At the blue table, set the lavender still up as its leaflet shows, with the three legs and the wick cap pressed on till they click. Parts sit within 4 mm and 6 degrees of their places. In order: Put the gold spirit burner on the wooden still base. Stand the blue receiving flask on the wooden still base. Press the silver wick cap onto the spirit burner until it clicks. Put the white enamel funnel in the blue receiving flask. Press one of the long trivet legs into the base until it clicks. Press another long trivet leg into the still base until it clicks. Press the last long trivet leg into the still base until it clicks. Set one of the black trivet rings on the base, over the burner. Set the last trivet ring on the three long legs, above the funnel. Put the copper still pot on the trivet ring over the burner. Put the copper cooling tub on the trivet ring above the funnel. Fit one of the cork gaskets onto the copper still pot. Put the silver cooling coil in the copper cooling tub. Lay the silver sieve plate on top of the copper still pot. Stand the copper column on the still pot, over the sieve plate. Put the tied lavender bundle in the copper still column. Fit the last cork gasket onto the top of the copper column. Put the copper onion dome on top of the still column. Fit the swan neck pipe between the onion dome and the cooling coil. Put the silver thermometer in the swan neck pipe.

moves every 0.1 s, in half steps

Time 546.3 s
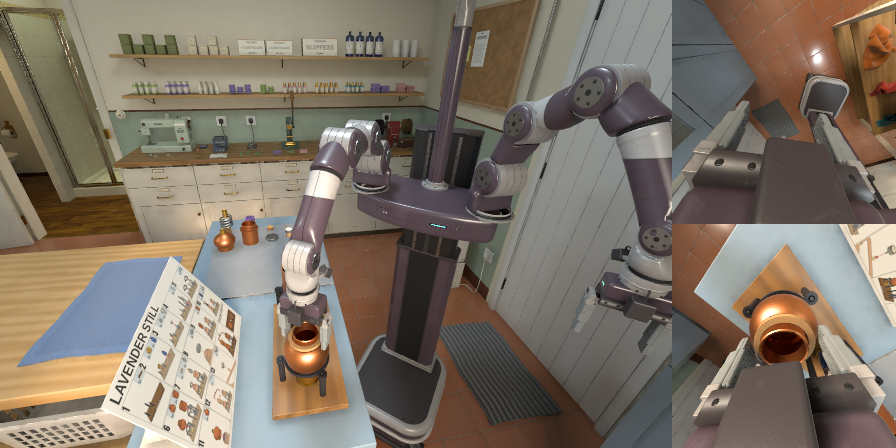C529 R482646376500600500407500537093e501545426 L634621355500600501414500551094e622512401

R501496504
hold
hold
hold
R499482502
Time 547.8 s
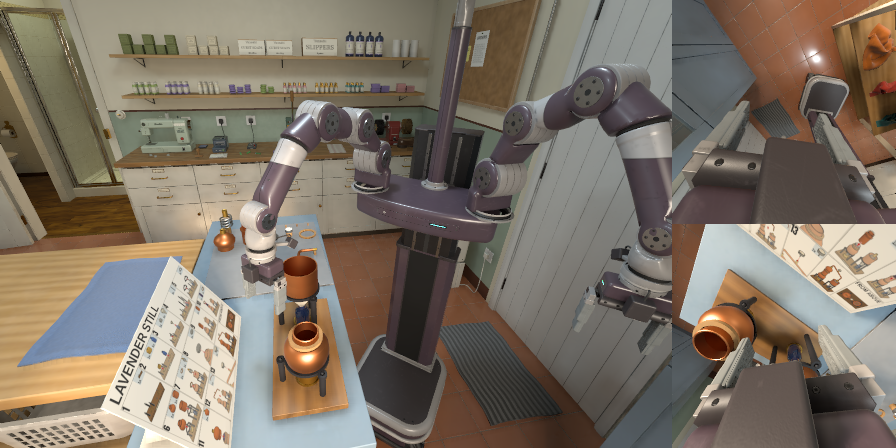C529 R453635395497600491418503557093e487532442 L634620355500600501414500551094e622512401

R415502578494522505484
R416502580494522506500
R417502583494520506494
R420502586496520507500
R424500589496520505494
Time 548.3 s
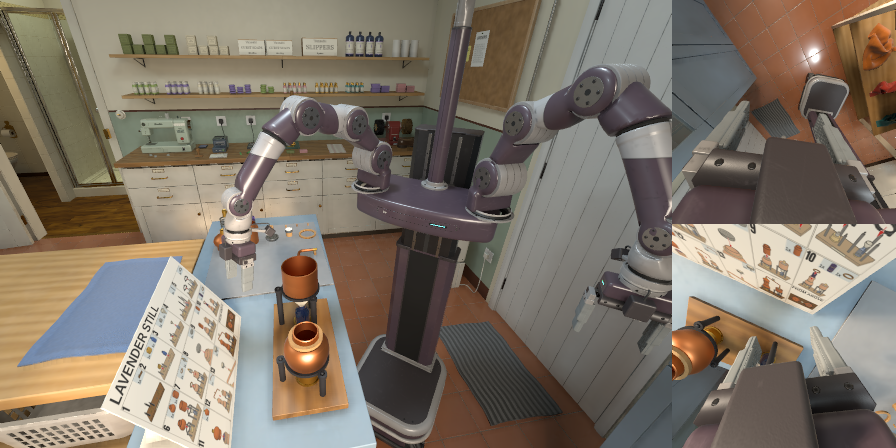C529 R431636416491599487430503571071e476532455 L633620355500600501414500551094e622512401

R426500590496520507500
R429500593496520507494
R433502594496520507500
R434502597498520508494
R437502600498520508500
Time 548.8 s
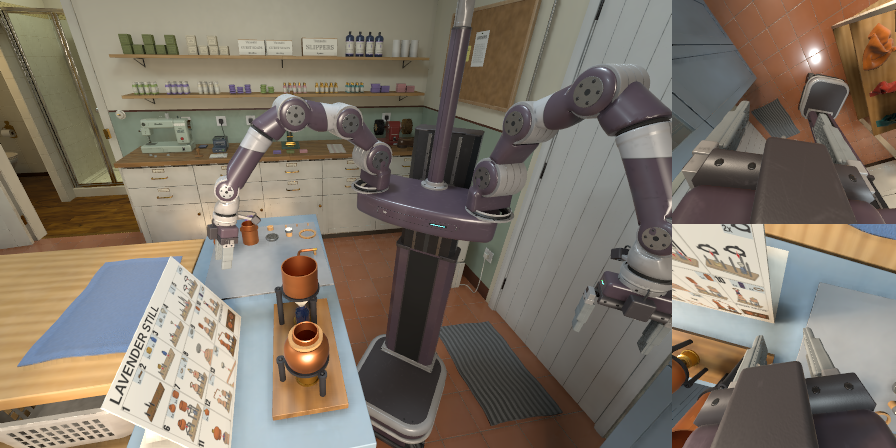C529 R413637440483597485444503583053e467532469 L633620355500600501414500551094e622512401

R441500601498520508494
R443500601498520508500
R445500602498520508500
R448500605499520508500
R454502607499520508500
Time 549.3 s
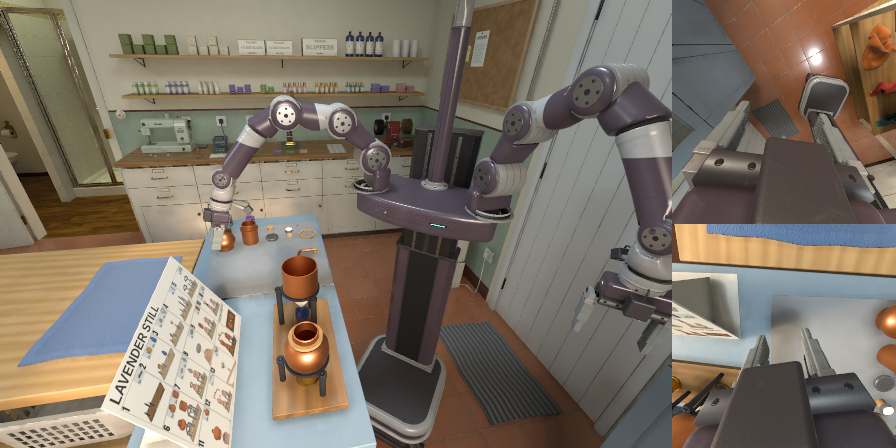C529 R398637466475596486459503591047e462535483 L633620355500600500414500551094e622512401

R456500608499520508500
R459500611499520508497
R463500612499520508500
R464500613499520508500
R469500612501520509500
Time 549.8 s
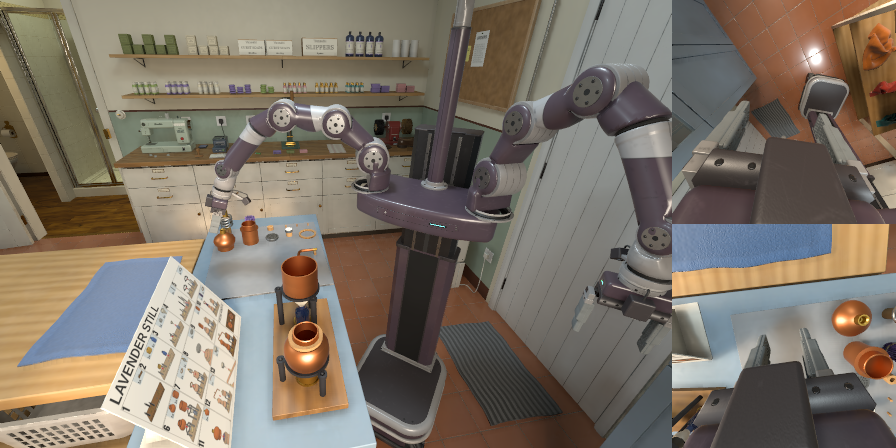C529 R387638495467594490476502597044e459539498 L633620355500600500414500551094e622512401

R473500613501520509500
R477500614501520509500
R478500615501518509500
R482500616501518509500
R486500617501520509500
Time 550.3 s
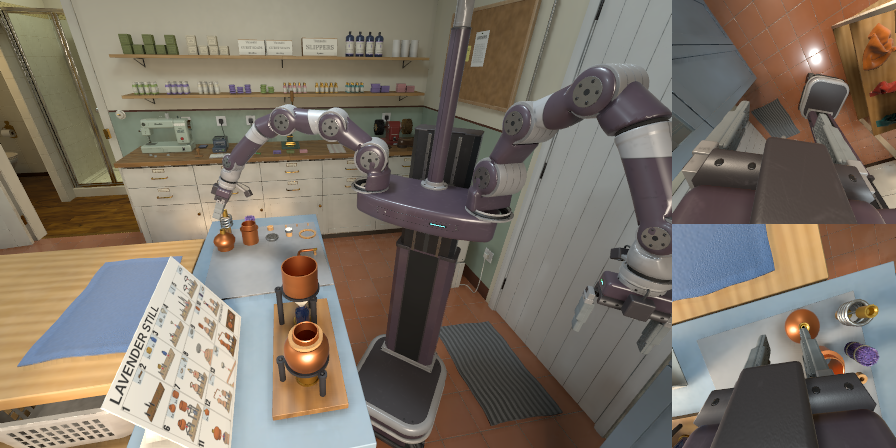C529 R380639524459591496492501600044e458545513 L633620355500600500414500551094e622512401

R490500617501520509500
R494500613501520509500
R496498606502518507500
R500500592502516507500
R502498566501512504500
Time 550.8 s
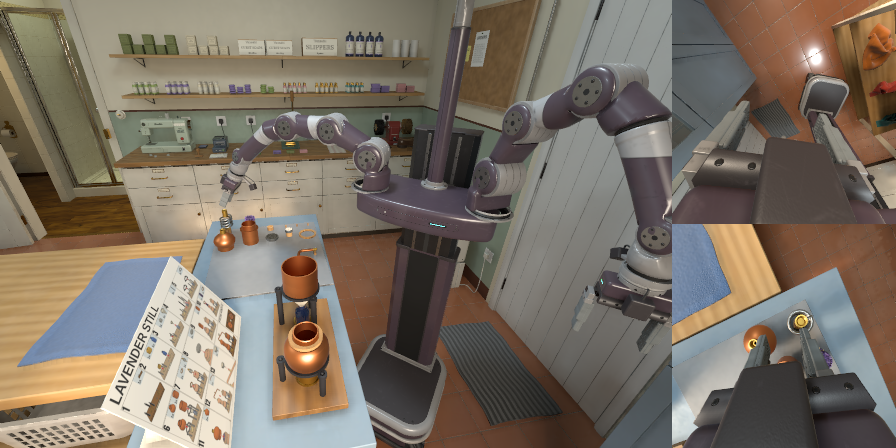C529 R378639552453588504509500600044e459553526 L633620355500600500414500551094e622512401

R502498540501508504500
R501498517
R503498505
hold
hold
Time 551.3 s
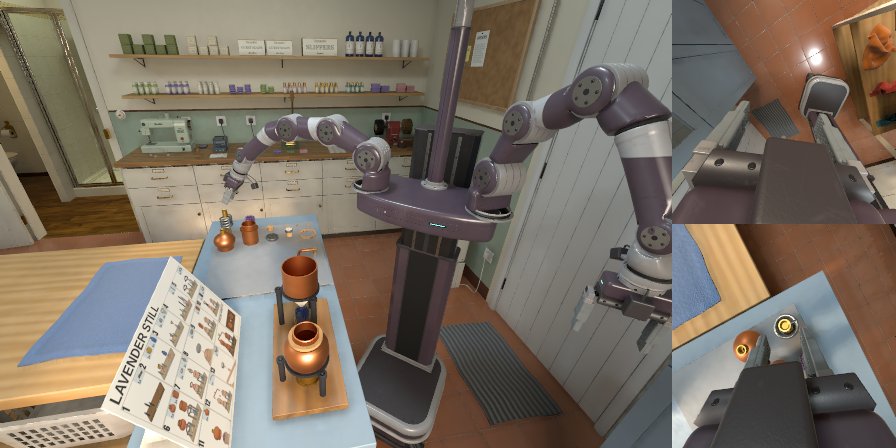C529 R378639558452588506512500599044e460554529 L633620355500600500414500551094e622512401

hold
hold
hold
R503496497
hold
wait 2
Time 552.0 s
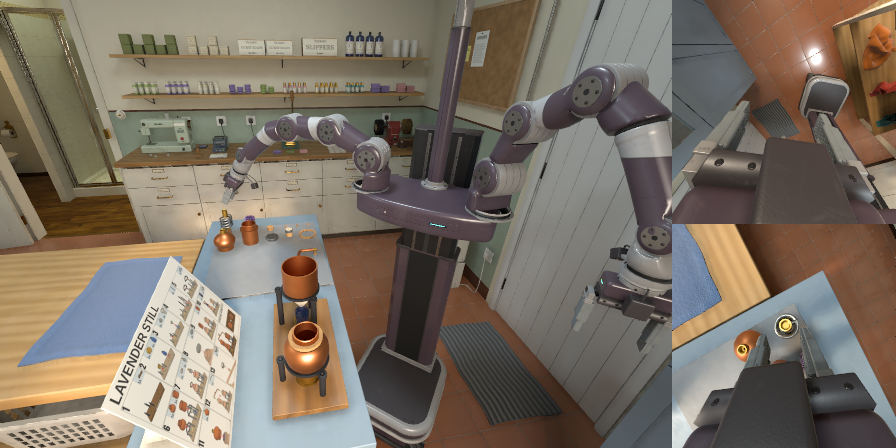C529 R378639558452588506512500599044e460554528 L633620355500600500414500551094e622512401

R496508501
R487522502
R476538503
R470550503500500500500
R479556502
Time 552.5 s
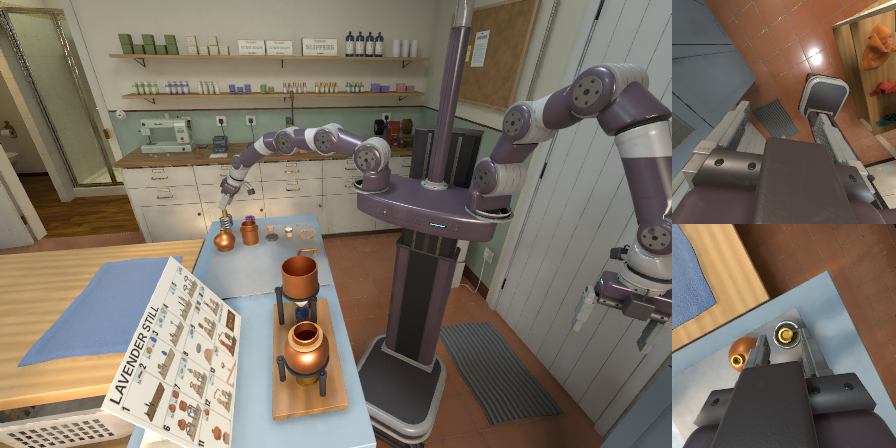C529 R373648558453588505512500599044e458566529 L633620355500600500414500551094e622512401

R489552501
R498536499
R502520501
R502506501
hold
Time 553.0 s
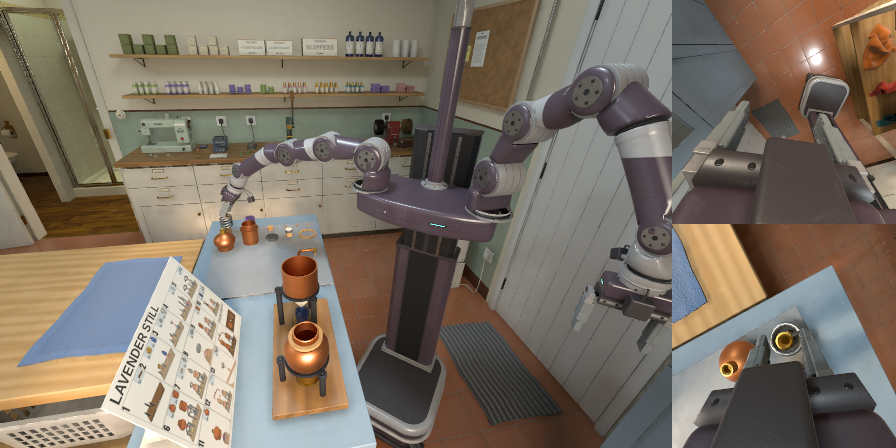C529 R372655558452588506512500599044e457577529 L633620355500600500414500551094e622512401

hold
hold
R503498499500500500460
R503498499500500500460
R503498499500500500473
hold
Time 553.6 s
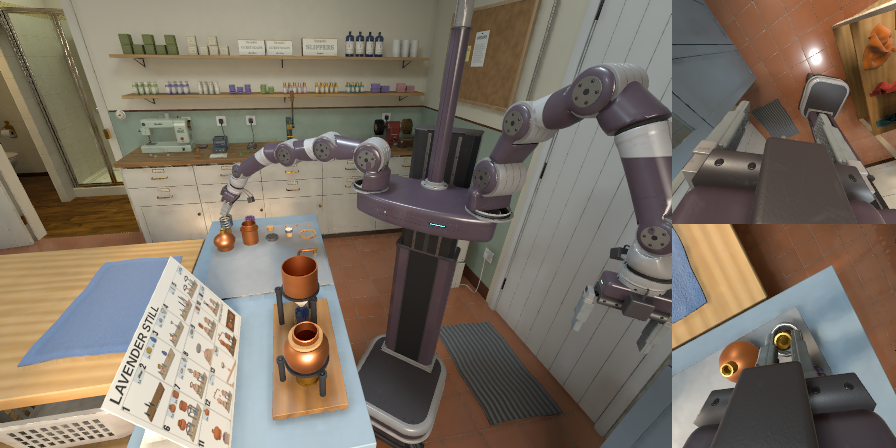C529 R372655558452588506512500599021e457577529 L633620355500600500414500551094e622512401

hold
hold
R502480501
R501460498
R502426494
R505404483
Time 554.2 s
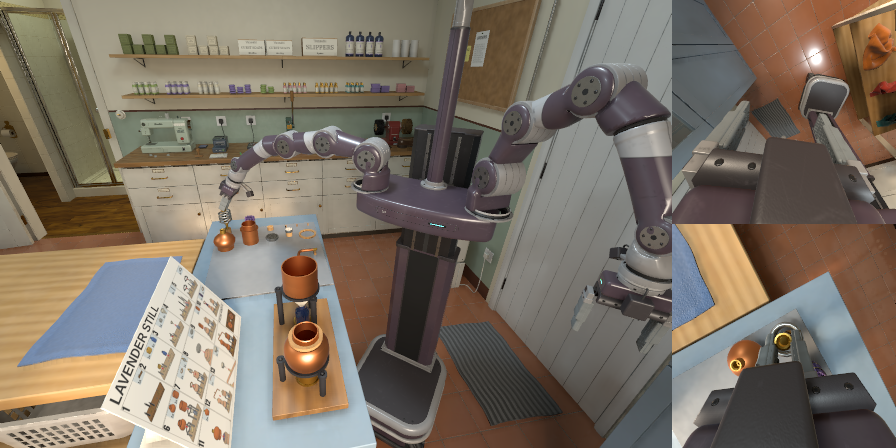C529 R372646558452588506512500599021e457569528 L633620355500600500414500551094e622512401

R509398457499500497500
R515412431499500496500
R519436412500500494500
R524454398498502493500
R530468392498502493500
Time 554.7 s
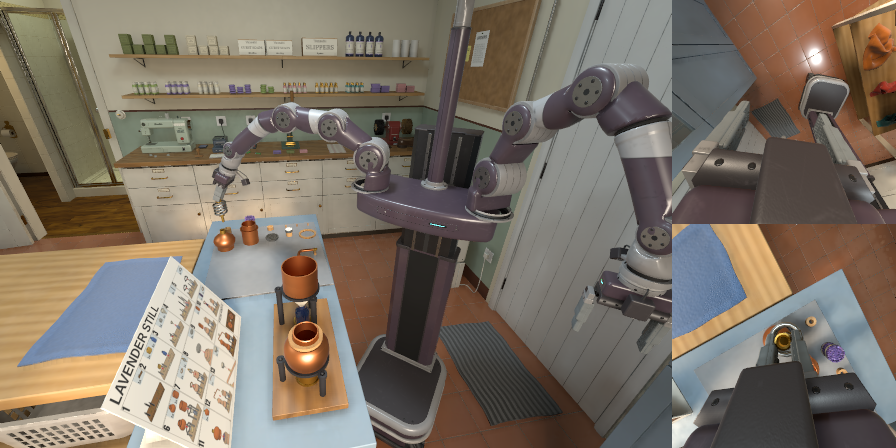C529 R377628537456589506513500599021e459544518 L633620355500600500414500551094e622512401

R532472391498500493500
R538474392498500493500
R542472394500500494500e516442442 Le500502500
R546472395499500496500e519444441 Le500504500
R548474395499500496500
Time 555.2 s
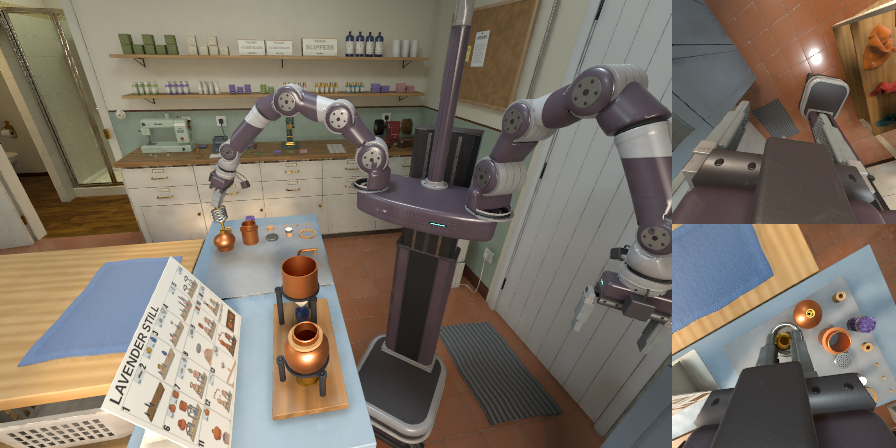C529 R387622510460591506514500599021e463528503 L633620355500600500414500551094e622512401

R551474399499502496500
R555472400499502496500
R556472402501500496500
R560474404501500496500
R564474405
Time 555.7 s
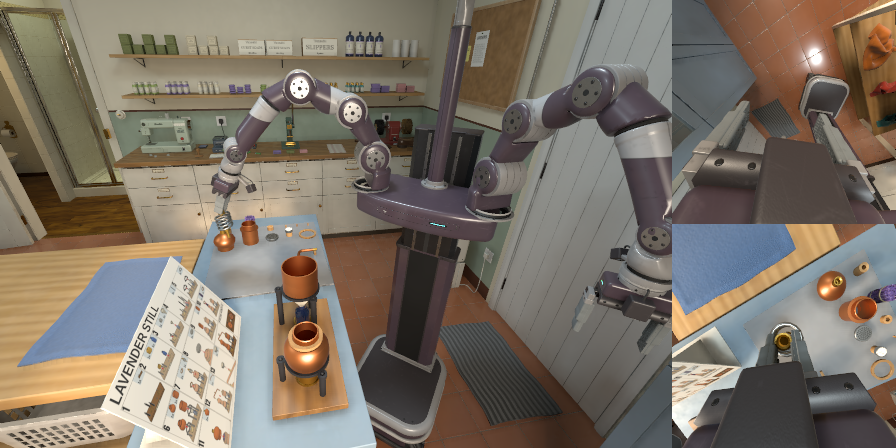C529 R401616484462592508515498599021e473518488 L633620355500600500414500551094e622512401

R567472408501502496500
R570472411
R573472414
R575472417500500500500
R578472420
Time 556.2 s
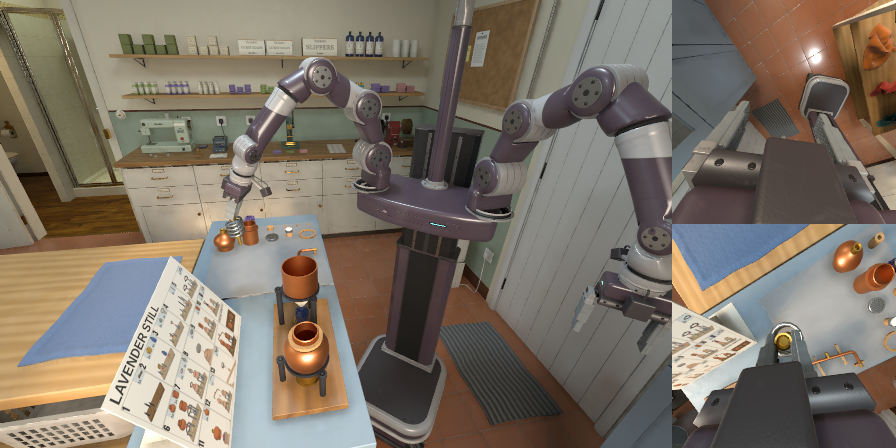C529 R419609461463592509516497599021e486510478 L633620355500600500414500551094e622512401

R580472420500502500500
R583472423500502500500
R584470426501500503500
R587470431
R588470433499500504500
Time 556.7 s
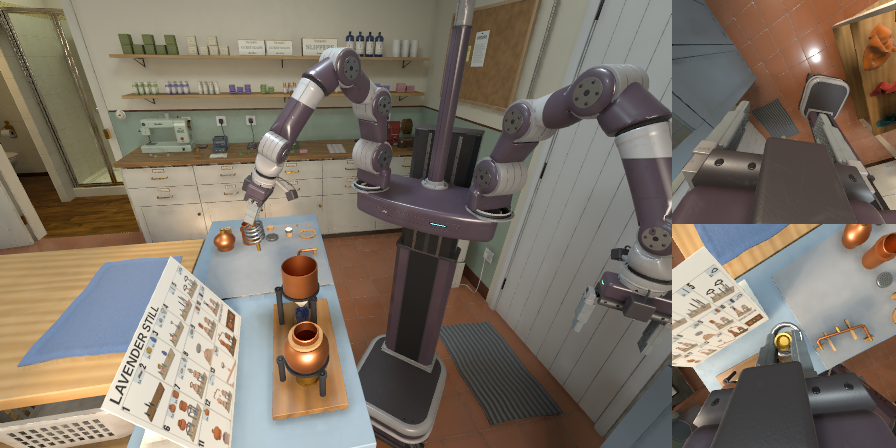C529 R441602442461591510517496599021e501505472 L634620355500600500414500551094e622512401

R591470437499502504500
R593470439499502504500
R593468443498500506500
R592468449498500508500
R587472456496500505500
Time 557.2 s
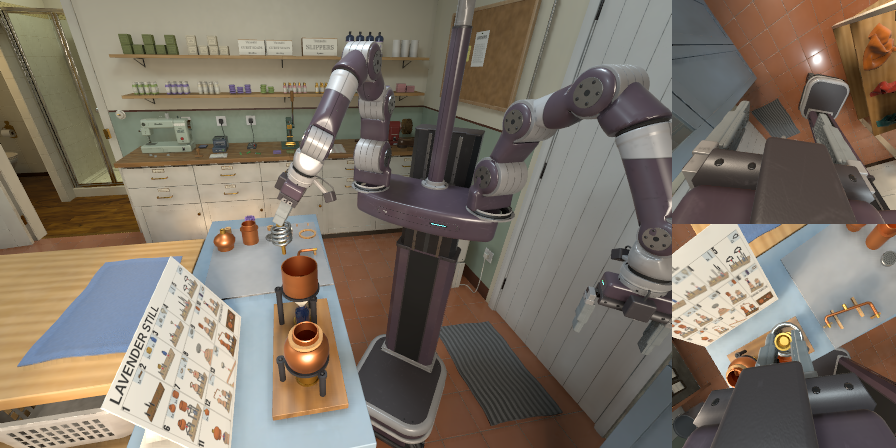C529 R464594427455589510518498598021e515501470 L634620355500600501414500551094e622512401

R572486466497500503500
R551502476499500504500
R527516488
R511524497
R502516501498500499500
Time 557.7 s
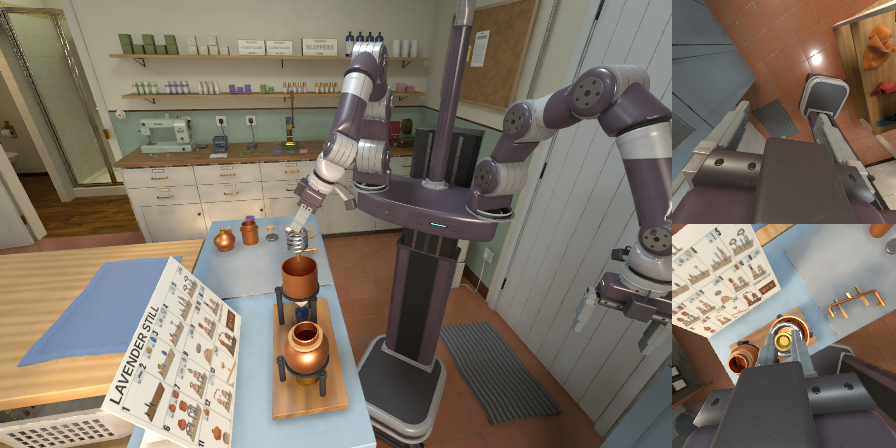C529 R474596422453588509518499598021e519502468 L634621355500600501414500551094e622512401

hold
R501498504
hold
hold
hold
hold
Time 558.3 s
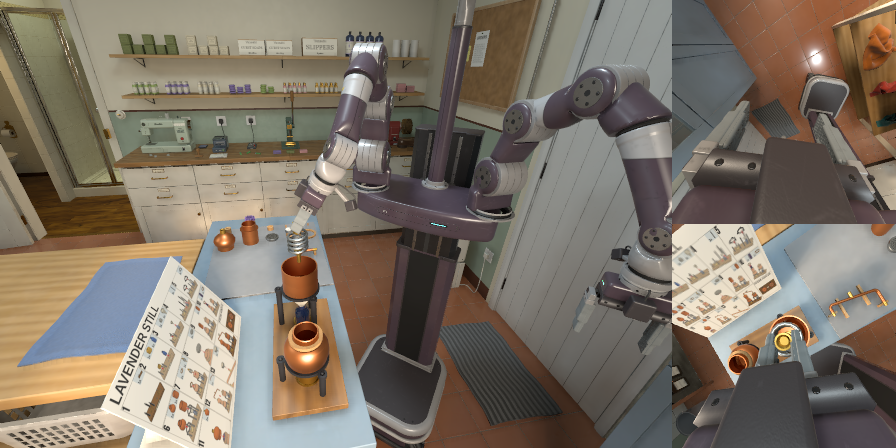C529 R474597422453588508518500598021e519502468 L634620355500600501414500551094e622512401

hold
hold
hold
R498498506
R498498508
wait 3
R500508506
